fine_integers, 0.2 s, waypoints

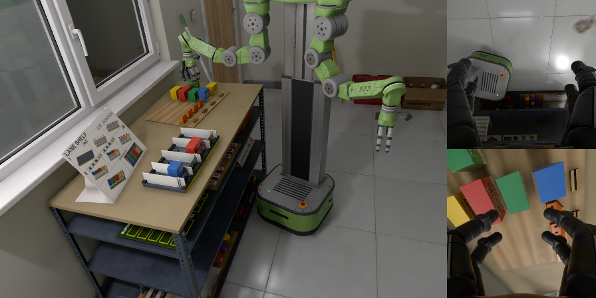R 175 -652 166, 2 -3 -100, 9 100 -3, 59, tips 18 -37 147, 18 37 147, -18 38 147, -18 -37 147. L 212 527 89, 0 0 -100, 97 26 0, 126, tips 18 74 147, 18 -74 147, -18 -74 147, -18 74 147. Base. Camera 1583 781 957, -62 -55 -56, -60 79 -10
17546,-65246,16557,1477,31153,-415,5869,1808,-3723,14658,1842,3747,14682,-1842,3754,14684,-1842,-3724,14660,21209,52729,8895,19084,24919,21,12610,1842,7400,14658,1842,-7407,14654,-1842,-7407,14654,-1842,7407,14654,0,0,0

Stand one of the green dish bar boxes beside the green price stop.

12396,-69720,16593,-431,31297,-341,5853,1807,-3742,14660,1842,3744,14697,-1842,3753,14698,-1842,-3757,14663,21204,52698,8924,19091,24927,39,12610,1842,7401,14657,1842,-7409,14653,-1842,-7408,14653,-1842,7408,14653,-4,1,-1
